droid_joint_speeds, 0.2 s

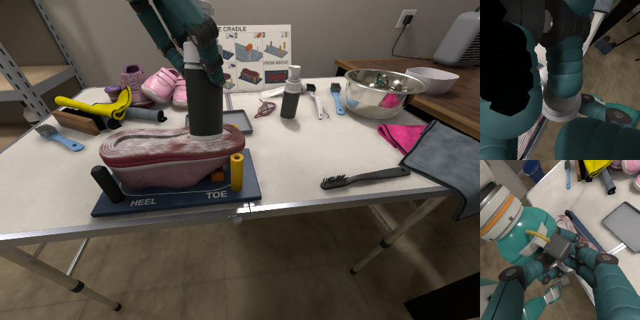R joints 110 61 -81 109 -67 51 -78, 454 10 317, 2 58 -82, 83 -47 -31, 5, tips 0 -11 145, 12 10 147, -12 11 147. L joints 64 33 -30 113 -110 97 -78, 437 7 223, 5 -47 -88, -87 -45 20, 25, tips 0 21 144, 12 -19 145, -12 -23 146. Torso joints 445. Base. Head -6 41. Camera 189 -9 293, 75 -8 -66, -10 -99 0

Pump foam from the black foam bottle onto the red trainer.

[0.06, 0.15, -0.06, 0.46, -0.21, -0.16, 0.35, 0.96, 0.000, 0.000, 0.000, 0.000, 0.000, 0.000, 0.000, -0.005, -0.003, 0.36, 0.17, -0.44, 0.19, 0.29, 0.09, 0.49, 0.92, 0.000, 0.000, 0.000, 0.000, 0.000, 0.000, 0.000, 0.000, 0.000, -0.004, 0.000, 0.000, 0.00, 0.00, 0.00]
